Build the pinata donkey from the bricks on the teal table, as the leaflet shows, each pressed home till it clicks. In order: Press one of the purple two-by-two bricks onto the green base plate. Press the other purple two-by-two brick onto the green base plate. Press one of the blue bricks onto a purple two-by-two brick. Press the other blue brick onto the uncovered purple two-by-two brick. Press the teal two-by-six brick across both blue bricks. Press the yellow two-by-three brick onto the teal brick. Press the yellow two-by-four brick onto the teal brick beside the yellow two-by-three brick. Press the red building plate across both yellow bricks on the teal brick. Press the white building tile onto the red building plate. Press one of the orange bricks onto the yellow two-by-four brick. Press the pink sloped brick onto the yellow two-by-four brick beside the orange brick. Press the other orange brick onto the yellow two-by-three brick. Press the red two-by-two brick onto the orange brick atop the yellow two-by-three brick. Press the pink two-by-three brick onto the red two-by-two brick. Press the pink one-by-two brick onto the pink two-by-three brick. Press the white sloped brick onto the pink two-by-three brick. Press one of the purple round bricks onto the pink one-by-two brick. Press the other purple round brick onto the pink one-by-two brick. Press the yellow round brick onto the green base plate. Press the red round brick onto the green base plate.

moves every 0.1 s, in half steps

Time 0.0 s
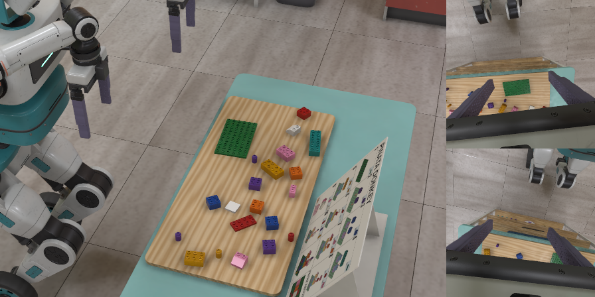C541 R423765580500600500523500597128e361711539 L473758661500600500524500597128e425705717

hold
R509500497499500496500
R523500495497498491500
R541498490495498484500
R561496486494498475500
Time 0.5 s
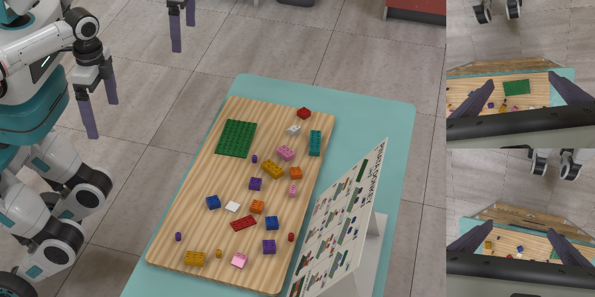C541 R429765578510600498522500597128e361711539 L473758661500600500524500597128e425705717

R573492484494496468500
R577486483492496466500e506514489
R578480486493496464500
R576476487493496464500
R566474490494496468500
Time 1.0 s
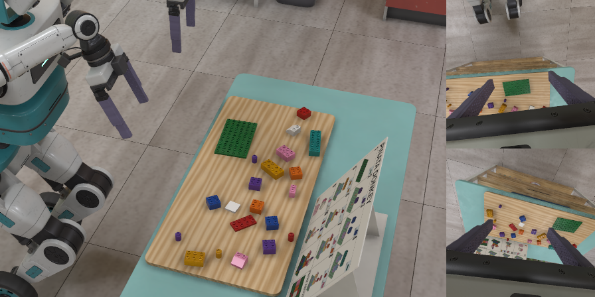C541 R450760575540591493519500598128e363714537 L473758661500600500524500597128e425705717

R558474491494496473500
R544478493495498477500
R528484497497498484500
R515490499499498491500
hold
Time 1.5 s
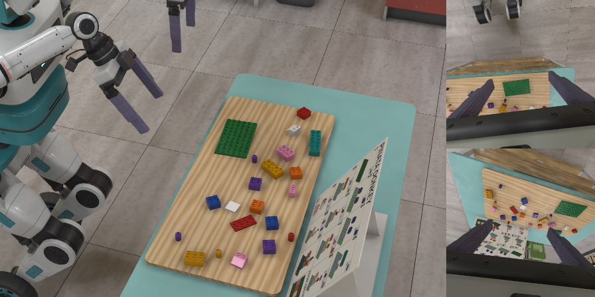C541 R459756574554584491516500599128e363714537 L473758661500600500524500597128e425705717

hold
R500500500
B504500500
B513500500
B525500500
B538500500
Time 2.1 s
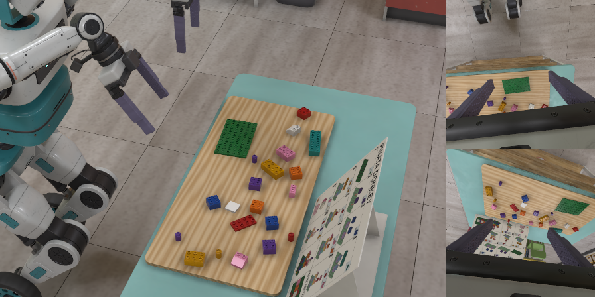C541 R464755572554584491517500599128e368714535 L478758660500600500524500597128e430705716

B548500500
B556500500
B561500500
B563500500
B563500500
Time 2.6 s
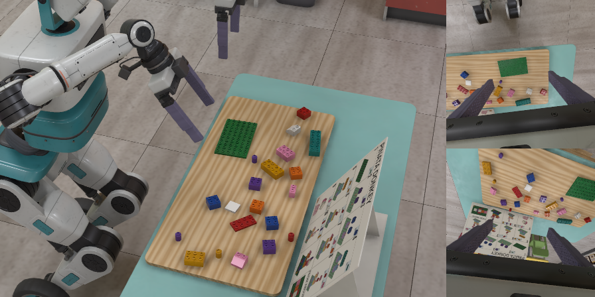C541 R494756565554584491517500599128e398714528 L508758653500600500524500597128e460705709

B560500500
B554500500
B545500500
B535500500
B524500500
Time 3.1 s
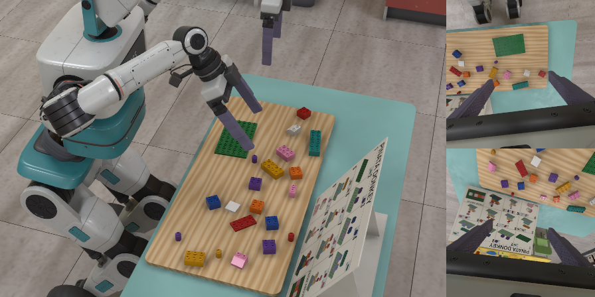C541 R521756558553584491517500599128e425714522 L535759646500600500524500597128e487705702

B512500500
hold
hold
hold
hold
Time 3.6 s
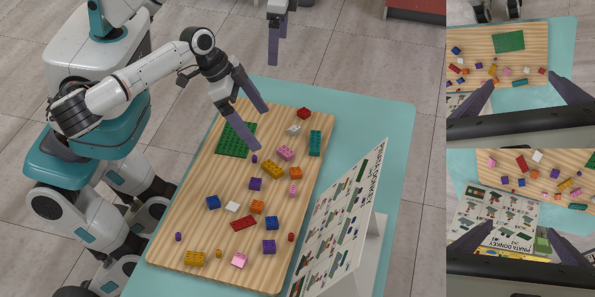C541 R523756558554584491517500599128e427714521 L538758646500600500524500597128e490705701

hold
hold
R501508492501510504500 L496508486500488500500
R504518480503524509500 L492518468500474500500
R513534466505540516500 L486538447500458500500
R519548456508554521460 L481554431500444500460
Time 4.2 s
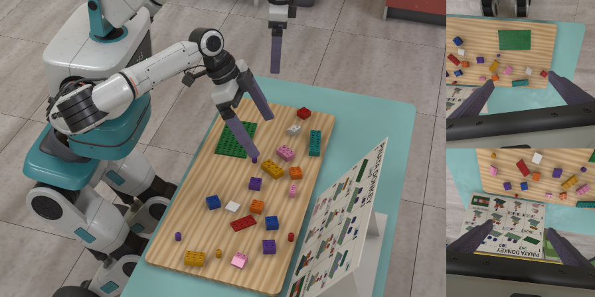C541 R525759554545588484533500594128e432713524 L536763639500600500505500600128e490705697

R524560451513562523460 L478566419500436500460
R525564449516568522460e570506538 L475570414500432500460e509516440
R527568450518568521460e570516536 L476574412500430500500e507520435
R528568454521568519460 L477574415498430499460e507526435
R528572454522566516471 L477576415498430499460e508534435
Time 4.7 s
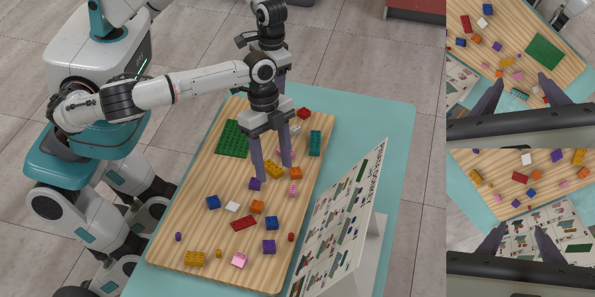C541 R532777541513597481582500557057e451717534 L530782616500600501445499583073e492710680

R529576457524564510500 L477580417498432499476e510542436
R530582461523560506500 L478584419498434499500e514552437
R528584467520554504500e544572495 L479588424498438499500e515562440
R521580475514538502500 L482594433498446499500e517568447
R511572485509522499500 L485596443498454499500e518574458
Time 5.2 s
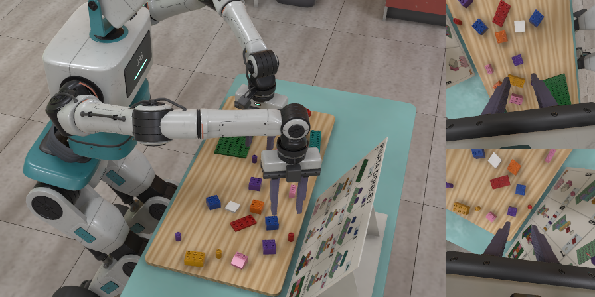C541 R539799531499600499600501508049e464734535 L525806595500600501408499538049e496725663

R506552494 L489588463498468499500e518568472
R503534499501502498500 L494576481498484499500e517556487
R500516500 L498556493498494499500e513536494
L499536497e507520498
L500518500
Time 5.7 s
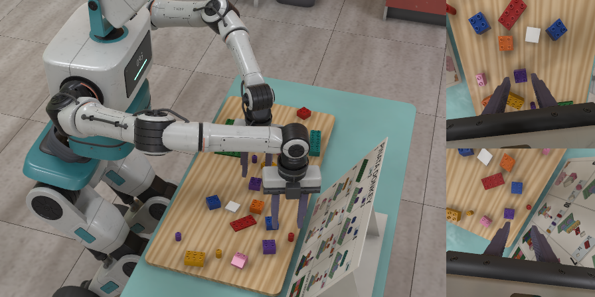C541 R540808530500600500600500504049e464738533 L523824589500600500403500523049e499739658

R500500500 L502508501
L502502501
hold
L500500500
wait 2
L500514500
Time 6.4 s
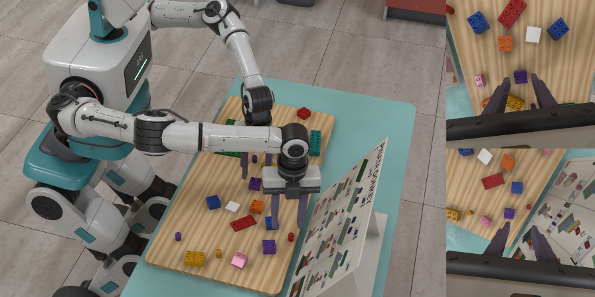C541 R539808530500600500600500504049e464738533 L523825589500600500403500523049e499739658

L500526500
L498528499
L500522500
L500512500e506514502
hold
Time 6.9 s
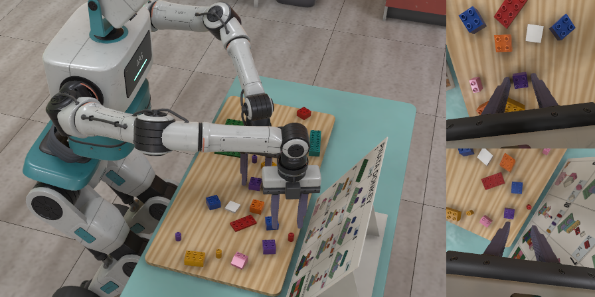C541 R540808530500600500600500504049e464738533 L523831589500600500403500523049e500743658

hold
L500500500500500500471
hold
hold
hold
hold
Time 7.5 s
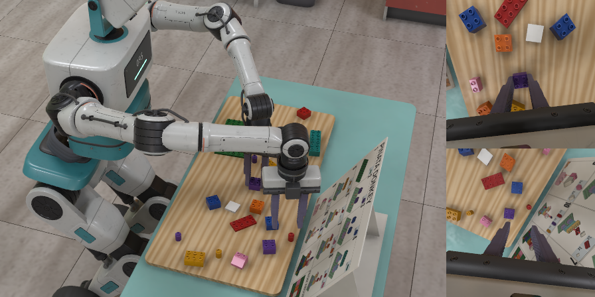C541 R540808530500600500600500504049e464738533 L523831589500600500403500523030e500743658

hold
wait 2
R491508503 L499482502
R479518506 L499464510
R466536508 L494458544
R461552510 L487464580
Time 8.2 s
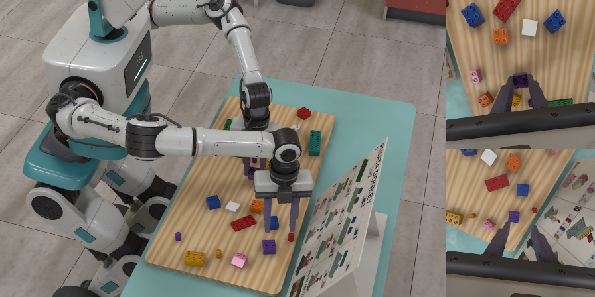C541 R534814532500600500600500504049e460737529 L522824596501600500403501523030e501738663

R466558508 L483472604
R475554505 L479482617
R487542502 L479492623e506456609
R495528503 L479496623e497462606
R499514502 L480500620e493472605
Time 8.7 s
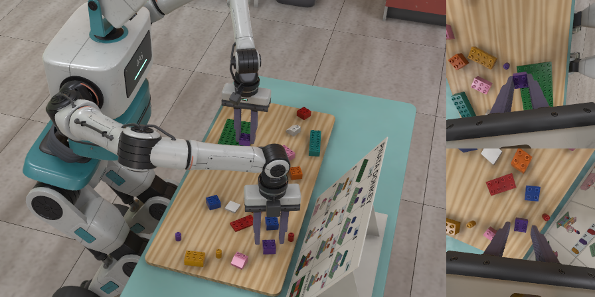C541 R530825533500600500600500504049e457741524 L516820627501600499403501524030e504724693

Re503508499 L482506614e489484599
L485512598
L488516576
L493522546
L497526522
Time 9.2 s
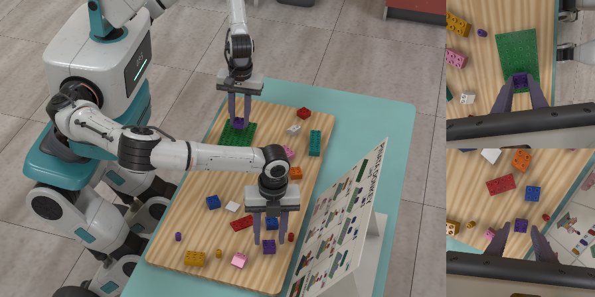C541 R530825533500600500600500504049e457742524 L513825647500600499403500523030e501723713

L498520508
L499512502
L500506500
hold
L500502500
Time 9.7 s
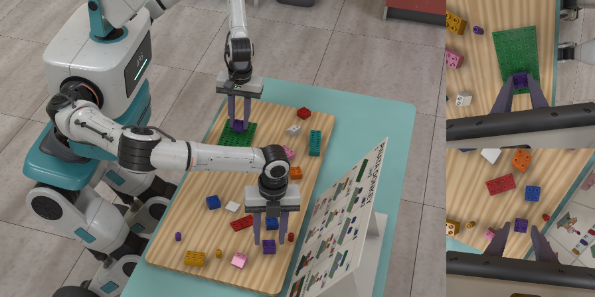C541 R530825533500600500600500504049e457742524 L513827648500600500403500523030e502724713

hold
hold
hold
L500504500
L500508500
L500508500
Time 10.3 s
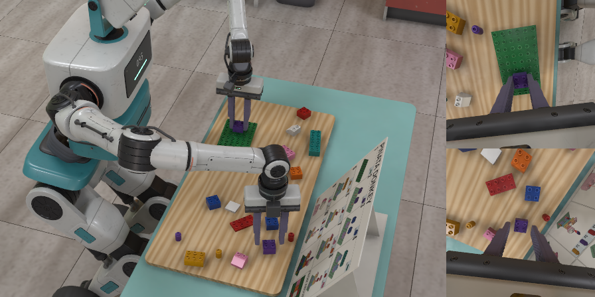C541 R530825533500600500600500504049e457742524 L513828648500600500403500523030e502725713

L500506500e505510504
L500506500e508516507
L500506500e506514506
Le503508503
hold
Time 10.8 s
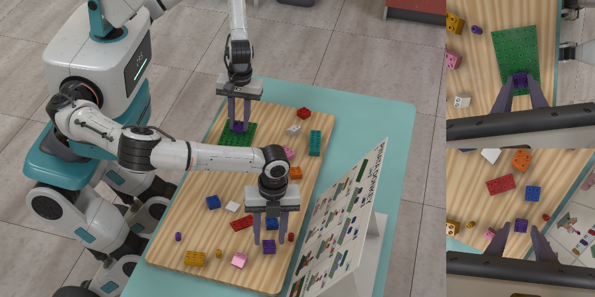C541 R530825533500600500600500504049e457741524 L513829648500600500403500524030e503727714

hold
L499512502
L499518504
L498522506
L498524506
hold
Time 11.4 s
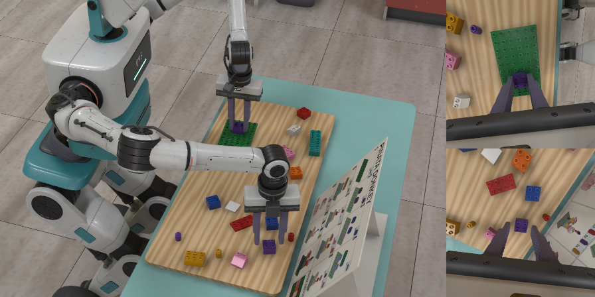C541 R529825533500600500600500504049e457741523 L513829648500600500403500524030e504728714

hold
R503516499 L499512504
R502528501 L500502500
R502528501 L500500500
R500520500
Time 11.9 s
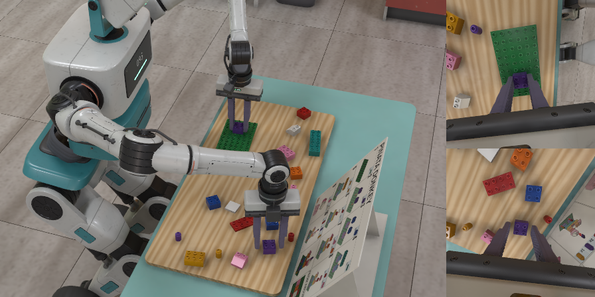C541 R530829533500600500600500504049e457744523 L513829648500600500403500523030e504728714

R500512500
hold
hold
R500500500500500500472 L500500500500502500510
hold
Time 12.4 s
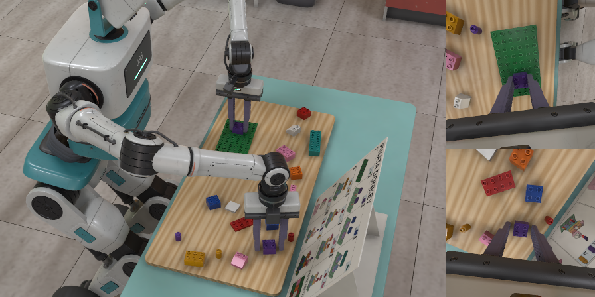C541 R530831533500600500600500504047e458744523 L513829648500600500403500524032e504728714

L500500500500500500500
hold
hold
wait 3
R499482502 L502482501
R499462510 L510462501
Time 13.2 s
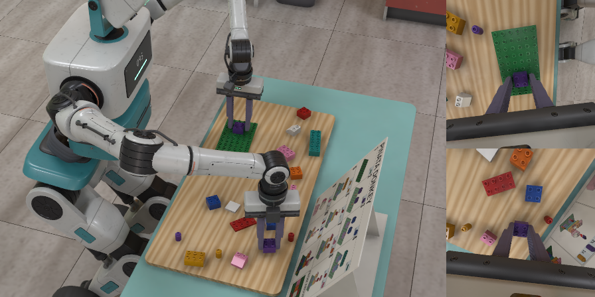C541 R530828533500600500600500504030e457744523 L513827648500600500403500524040e503727715

R492456544500504500500 L545456504500498500500
R484464581499508502500 L581462510500496500509
R480474607499508502500 L607472514500494500500
R476482618500508500500 L618482518500494500500
R475490620502510501500e517470531 L623490517500494500500e516522476
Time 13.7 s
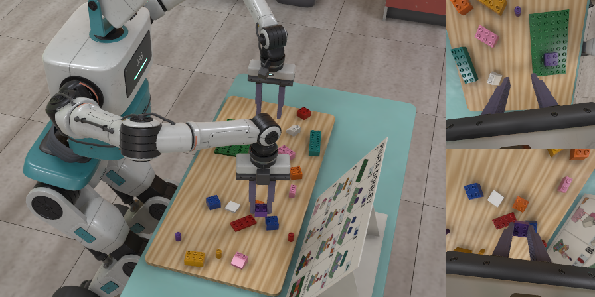C541 R524821558500600499600500497030e458736527 L538818651499600499402499520049e504730716

R475494622502510501500 L625494516501494498500
R477496623502510501500 L623496515501494498500
R477496623502510501500 L615498515501494498500
R477498623502510501500e534480557 L601502512
R475500622502510501500e534480564 L583506510501496496500
